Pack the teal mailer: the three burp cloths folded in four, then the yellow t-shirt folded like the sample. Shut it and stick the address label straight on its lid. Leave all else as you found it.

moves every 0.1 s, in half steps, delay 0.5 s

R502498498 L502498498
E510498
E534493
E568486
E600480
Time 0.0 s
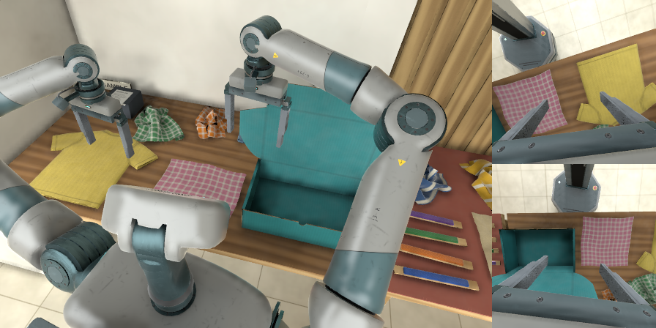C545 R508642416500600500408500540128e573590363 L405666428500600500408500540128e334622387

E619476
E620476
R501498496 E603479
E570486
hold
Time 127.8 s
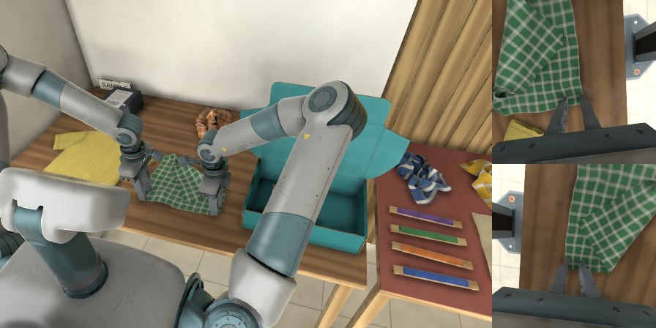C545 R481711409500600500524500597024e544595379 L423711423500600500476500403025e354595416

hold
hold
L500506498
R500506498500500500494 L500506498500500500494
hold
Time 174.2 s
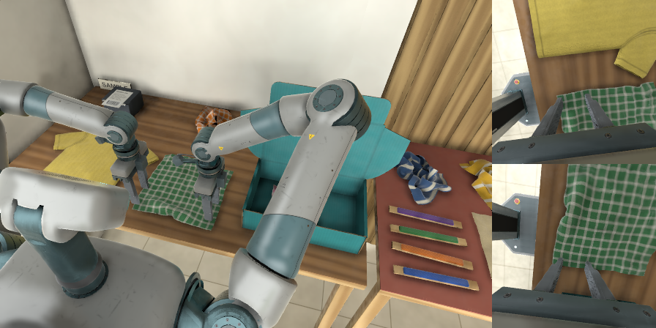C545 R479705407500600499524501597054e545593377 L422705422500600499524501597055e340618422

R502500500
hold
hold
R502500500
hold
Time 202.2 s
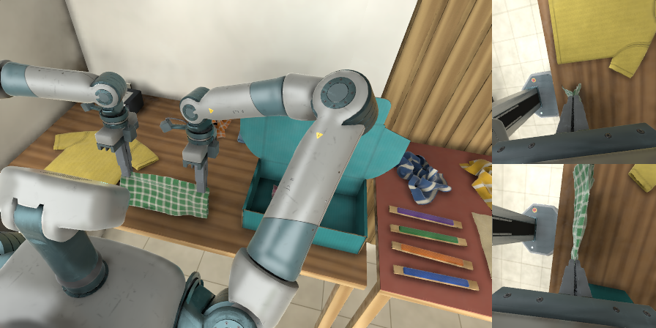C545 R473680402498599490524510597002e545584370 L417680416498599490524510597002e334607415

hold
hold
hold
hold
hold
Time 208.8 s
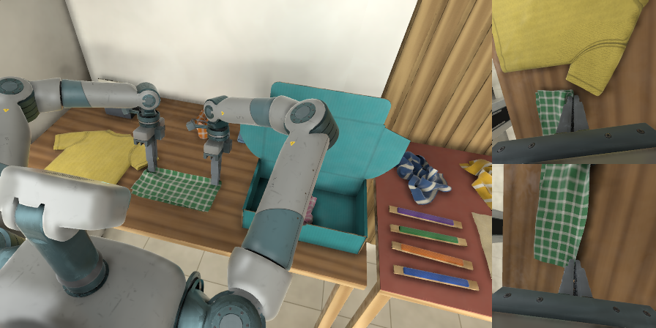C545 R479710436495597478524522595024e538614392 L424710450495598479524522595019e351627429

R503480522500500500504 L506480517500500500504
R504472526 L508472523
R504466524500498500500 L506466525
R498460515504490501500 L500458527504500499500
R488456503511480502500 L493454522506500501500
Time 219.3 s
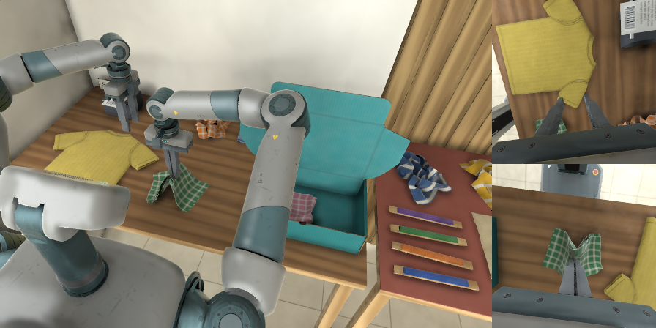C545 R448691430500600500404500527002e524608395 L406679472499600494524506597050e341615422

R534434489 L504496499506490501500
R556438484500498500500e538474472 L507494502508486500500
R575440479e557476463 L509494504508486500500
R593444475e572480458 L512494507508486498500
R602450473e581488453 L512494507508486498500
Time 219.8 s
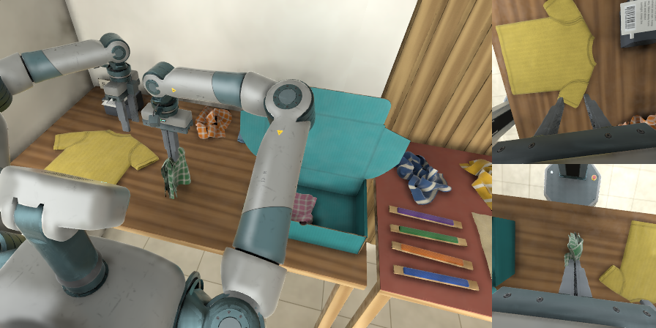C545 R450674430500600500404500527002e526600391 L406679472499600494524506597050e341615421

R606458472e583494453 L513492509510484498500
R606464472498498499500e581498453 L515494511510484498500
R607472474e579504454 L519492512508478498500
R605476476e577508452 L523494511505472497500
R608482478500498500500e576514450 L531494511503466497500
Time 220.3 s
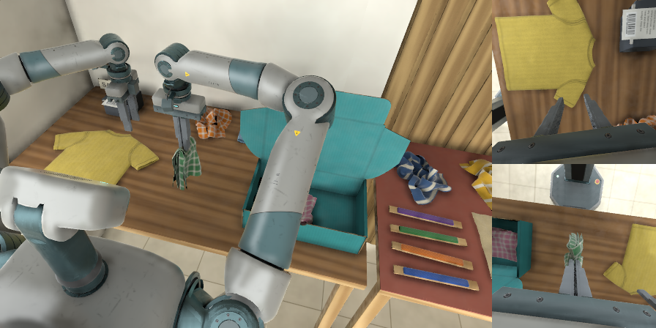C545 R463661427499600500404499526002e539595382 L407679473500600499514501599050e341614421

R610484477e576516448 L538494513503464497500
R612486479e573520447 L545492514503462497500
R614488478e570522448 L547492515505462497500
R612490479500498498500e567524446 L549494515505462497500
R614492476e565526445 L551496516505464497500
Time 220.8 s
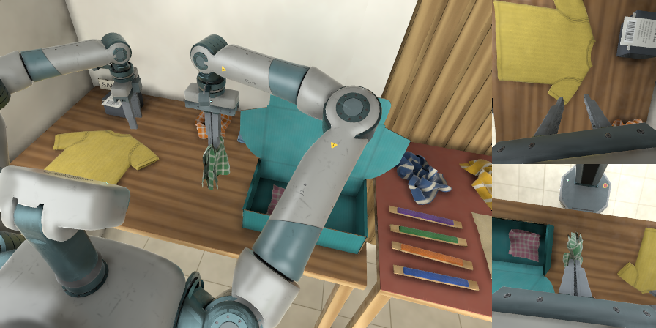C545 R485655422500600499403500526002e556595371 L411678476501600505498495600050e343612421

R614496476e562528444 L553498516505464495500
R617498475e562532442 L553500516505466495500
R621498474e559532440 L555502515505466495500
R623498472e557532437 L558502517505466495500
R627500471e554536435 L560504516504466493500
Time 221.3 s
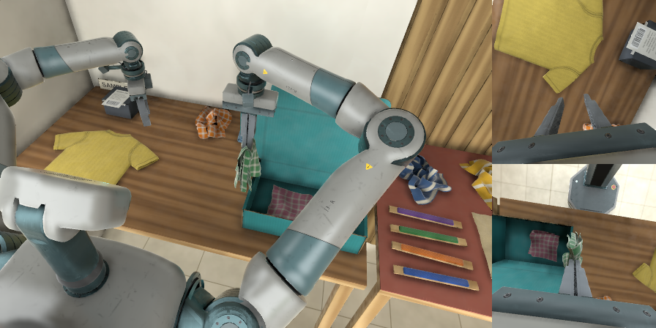C545 R509652418499600500403499524002e571599359 L420677480501600508471493595050e352610423

R627500471e549536439 L562504518504466493500
R625500471e545536440 L562506518504466493500
R619500473e538532445 L562506518505466495500
R613502472e533530449 L562508516505466495500
R603502475 L562508516504466493500
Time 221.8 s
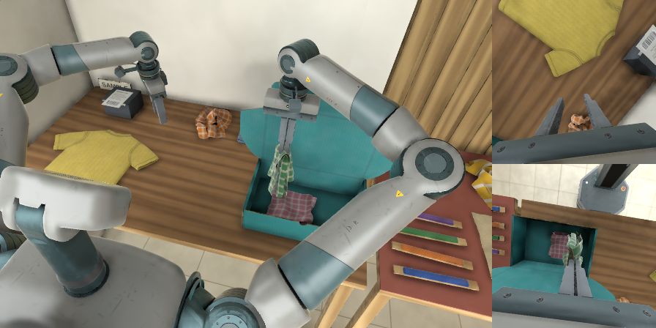C545 R534652413499600499403500524002e584606345 L432677483502599511448492585050e362609426

R591502476 L558510517504466493500
R577502479 L555510515504466493497
R564508482 L553512516504468493500
R556514484 L553512514502468493500
R548522486 L553516514502470493500e565514503
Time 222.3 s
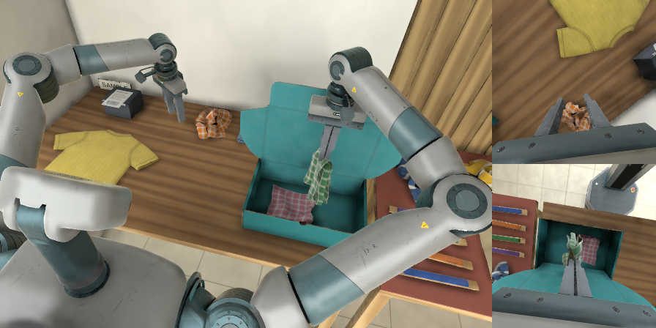C545 R560653407499600499403499524002e593613332 L445679487503599515428492569050e375610428

R542530488 L550518512502472493500
R534536489 L546518511504472493500
R525540492 L542518510504472493500
R517542494 L535520510502476493500
R511544495e508518490 L531520509501480496500
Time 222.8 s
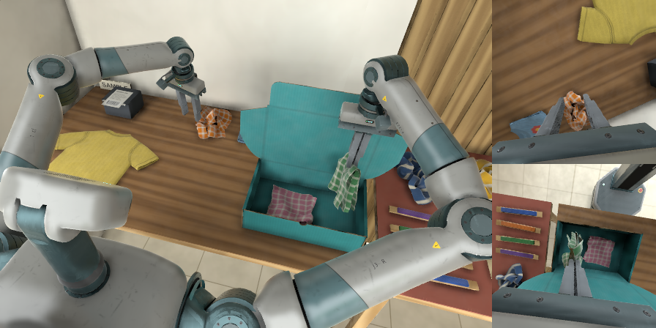C545 R576655404500600499403500524002e596618326 L458681491504598518413495549047e387612429

R505546497e507518488 L525518508501484496500
R503546495e506518492 L520514507501486498500
R501534496e505516495 L511510503501490498500
hold
hold
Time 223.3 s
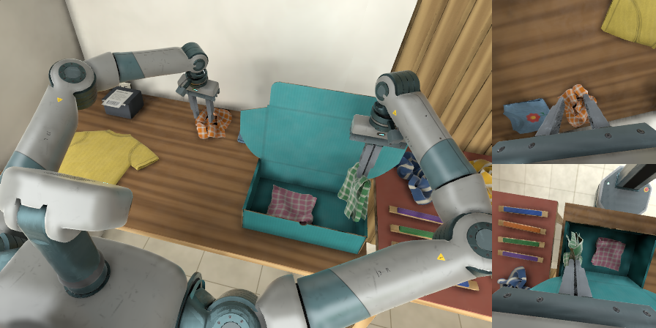C545 R582663402500600499403500524002e599623323 L467686494504598520405498531047e396615429

R496498499 L498498499
hold
hold
hold
hold
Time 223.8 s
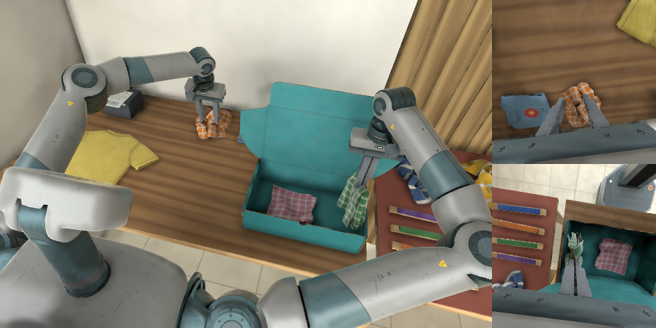C545 R584671402500600499403500524002e600625321 L471689495504598521403499523047e400617429

R496496499 L494498499
R494496499
hold
hold
hold
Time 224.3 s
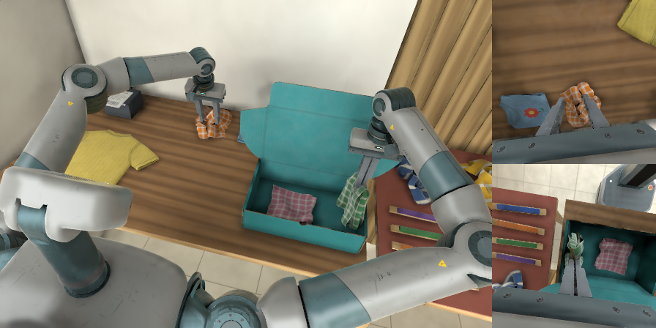C545 R583671402500600499403500524002e600625321 L471689495504598521403499523047e400617429

hold
R501506498
R505514497501500498500
R505522497
R503524497
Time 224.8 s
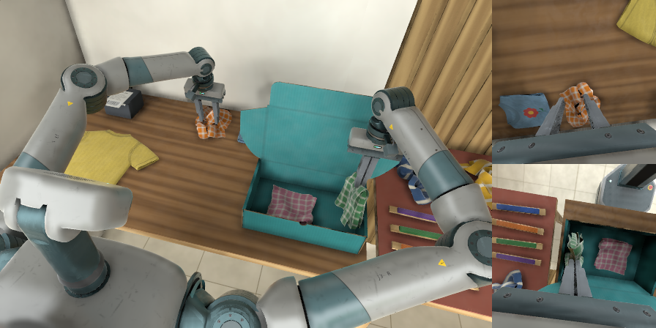C545 R583671402500600499403500524002e600625322 L470689495504598521403499523047e399617429

R501526498499500494500
R498526499498500490500
R496526499497500488500
R492526500497500488500
R486526501497500488500
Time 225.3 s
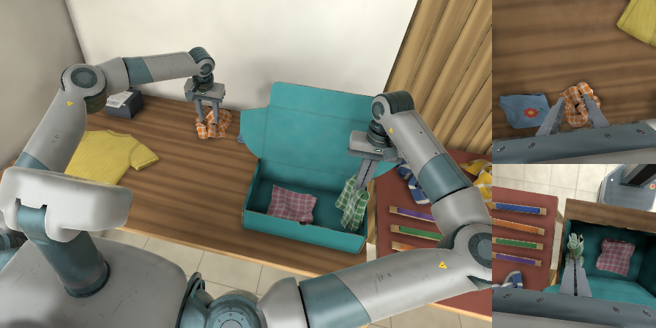C545 R584674401501600500403501524002e600627321 L470689495504598521403499523047e399617429

R480526503497500486500
R470526505499500486500
R465526507499500486500
R463528507497500486500
R463530507497500488500e488490536
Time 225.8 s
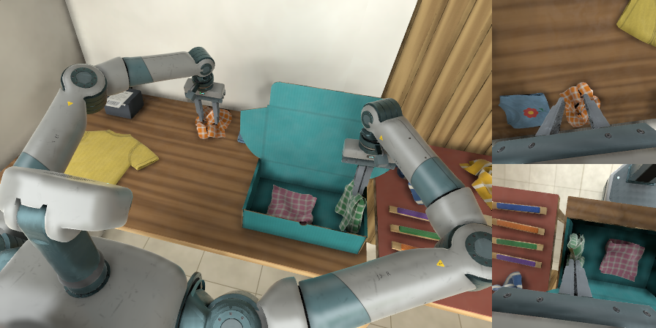C545 R583680402508600498403508524002e600628322 L470689495504598521403499523047e399617429

R465530507498500490500e488492536
R465530507498500490500
R466530504498500490500
R465532507498500490500
R465532507498500490500
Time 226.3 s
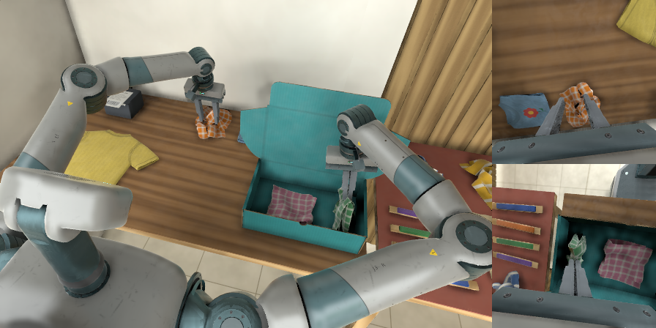C545 R577687403518598496405519524002e599627328 L470689495504598521403499523047e399617429

R463532507498500490500
R463530507498500490500
R461532508498500492500
R459532508498500492500
R457530509498500492500
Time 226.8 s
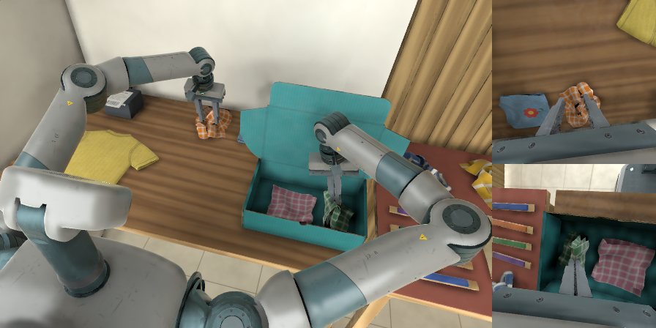C545 R570694405525597494406526523002e596627336 L470689495504598521403499523047e399617429

R459528508498500492500
R461524508498498492500
R465520507
R467516506499500496500
R470512505e481498531
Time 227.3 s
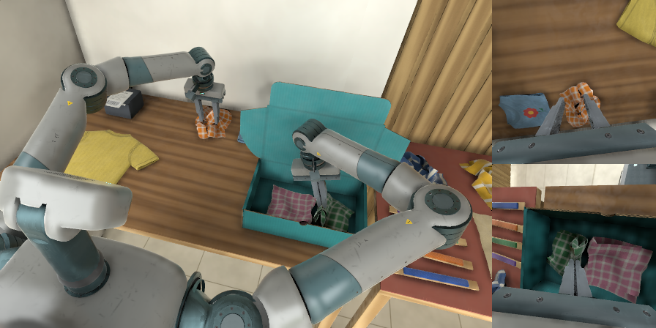C545 R562701407531595492408532523002e592628345 L470689495504598521403499523047e399617429

R474508504501500496500
R482504502
hold
R496498499500500500500
hold
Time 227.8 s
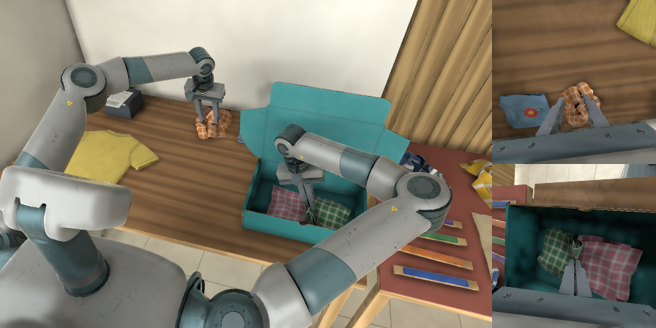C545 R555706409535593491410536522002e588628353 L470689495504598521403499523047e399617429

hold
R496496499500500500510
R496496499500500500520
R494494501
R492492502500500500512
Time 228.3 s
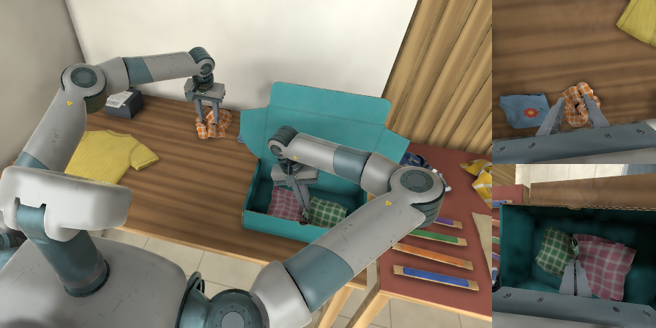C545 R553707409536593491410537522002e587628355 L470689495504598521403499523047e399617429

R488490503
R486488501
R482486502
R476480504498500500505
R470474505
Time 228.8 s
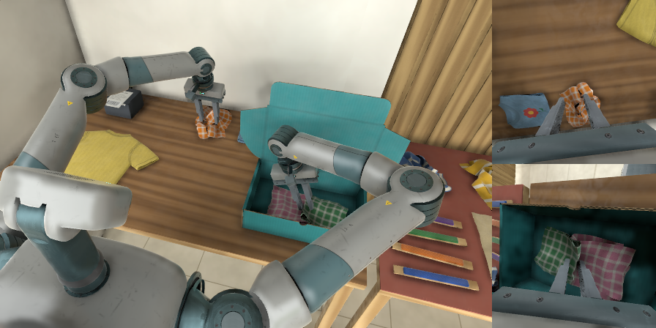C545 R553706409536593491410537522034e587627356 L470689495504598521403499523047e399617429

R468466506
R466456504501502506500
R468446504503502512505
R470436503504500516500
R472430503504500517500
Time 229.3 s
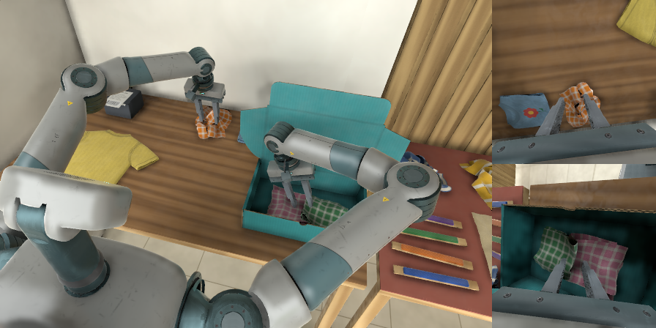C545 R549703410536593491410537522039e585626358 L470689495504598521403499523047e399617429

R469424501505500519500e502470481
R469422499505500521504
R467416500505500521500
R468420497505500521500
R477442497504500516500
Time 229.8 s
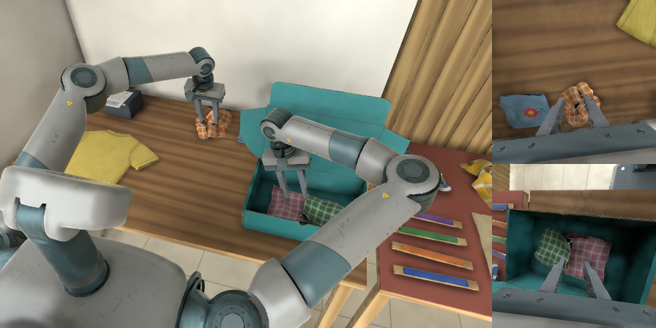C545 R543692412529596492407530523044e584621357 L470689495504598521403499523047e399617429

R487468497
hold
R498496499
hold
hold
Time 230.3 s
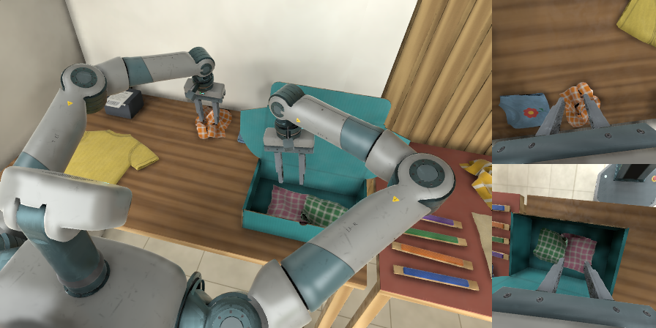C545 R537676412513599496404514524048e585616352 L470689495504598521403499523047e399617429

L507512502498488499500
L516526508498478499497
L524538513496468499500
L524538515496466499500
L519538512496466499500
L515536509498466499500
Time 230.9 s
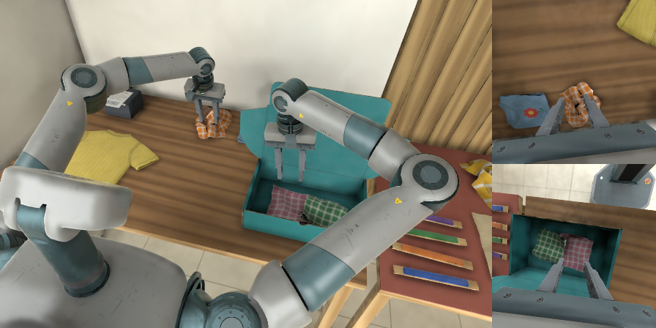C545 R536675412513599496404513524048e585615352 L470689495504598521403499522047e400617429

L510536508498472499500
L506536507498478499500
L503536505498482500500
L501534504498484500500
L500534502498484500500
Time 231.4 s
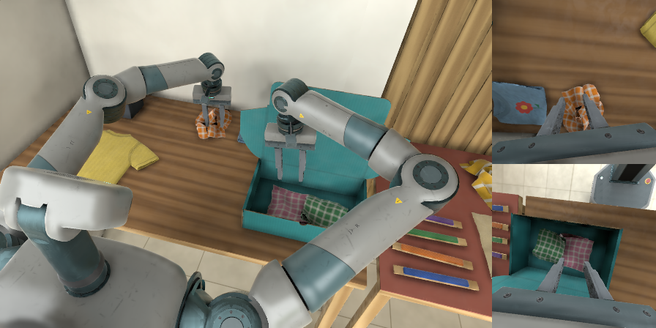C545 R536675412513599496404513524048e585615352 L475697498500598518400501499044e412626429

R498498499 L500530500498484500500
L498520499
L498510499
hold
hold
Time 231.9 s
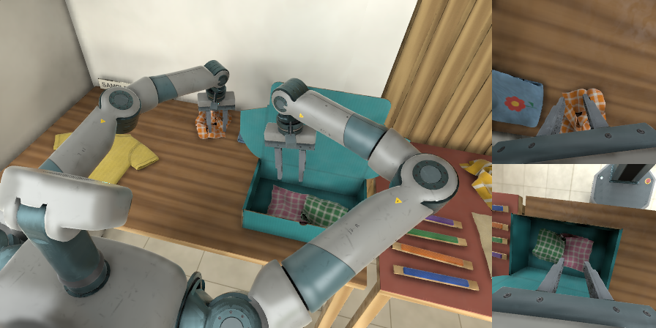C545 R536675412513599496404513524048e585615352 L477705500498599516401500484044e419633428

L497498497
hold
L497504497
L496516499
L496524501
L496522501
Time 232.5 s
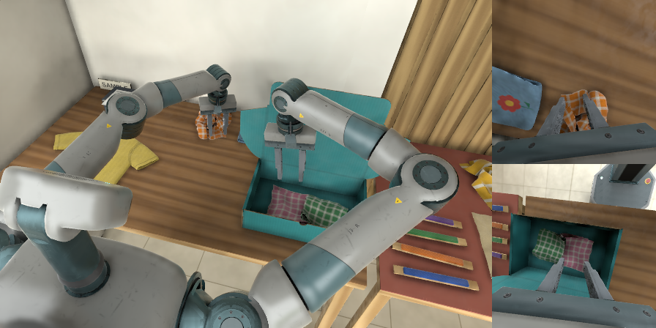C545 R536675412513599496404513524048e585615352 L477708500497599515402500479044e421636427

L498514499
L498512499
L498510499
hold
L498508499500500498493
hold
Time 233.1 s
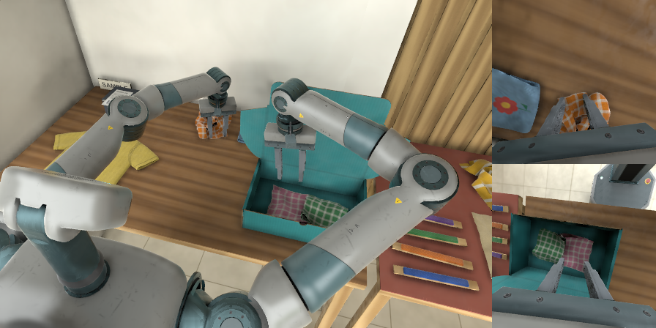C545 R536675411513599496404513524048e585615352 L477711501497599515402500479044e422638427

hold
L497508497500500500497
L497506497
hold
L497506497500500500495
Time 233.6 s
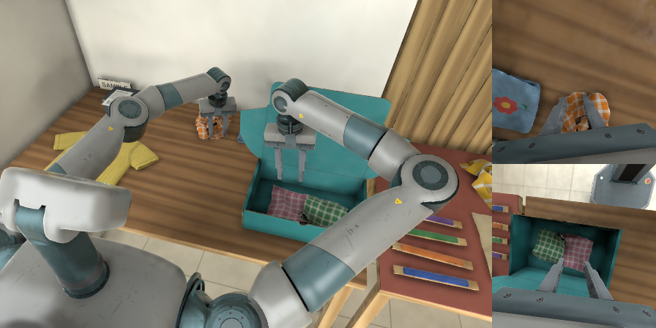C545 R536675412513599496404513524048e585615352 L477711501497599515402500479037e422638427

hold
L497508497500500500497
hold
L497506497500500498495
hold
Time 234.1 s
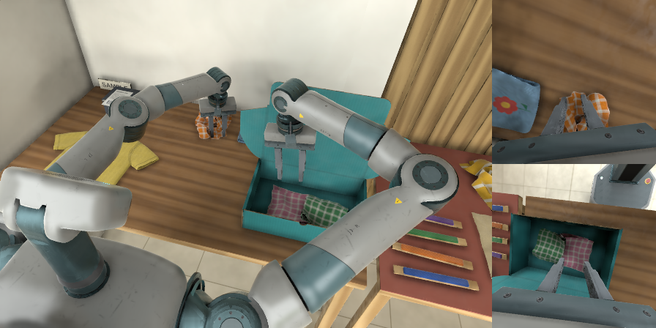C545 R536675412513599496404513524048e585615352 L477711501497599515402500479030e422638427

L497508497500500500497
L497508497500500500490
L497508497500500500495
hold
L497506497500500500494
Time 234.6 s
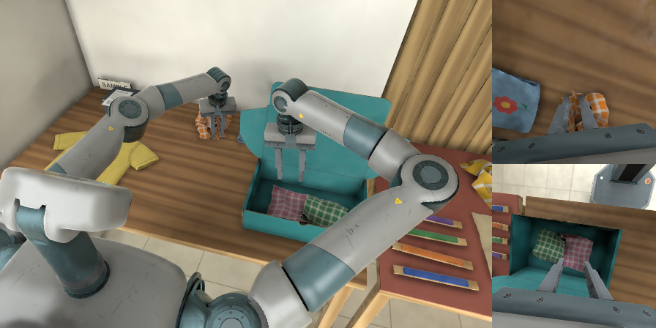C545 R536675412513599496404513524048e585615352 L477711501497599515402500479022e422638427

hold
L497508497
hold
L497508497500500498495
hold
